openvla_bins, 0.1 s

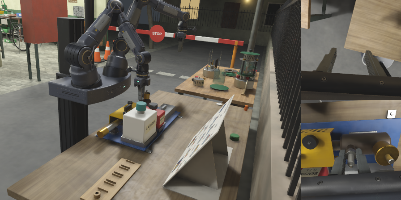R -53 -18 1397, -7 93 35, 38 -30 87, 20. L 214 -362 1757, -7 94 35, -25 32 -91, 58. Base. Camera 592, 7 -94 -35

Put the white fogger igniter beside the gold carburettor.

128 128 128 129 128 128 80 128 128 128 128 128 128 135 128 128 128
